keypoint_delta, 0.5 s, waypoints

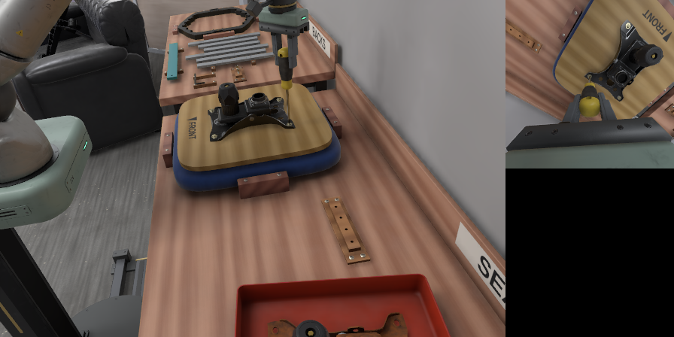R 39 367 943, 0 100 0, -75 0 66, 31. Base. Camera 624, -7 58 81, 99 11 0

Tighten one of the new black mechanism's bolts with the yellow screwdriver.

R501502497448500494553500505 B500500500
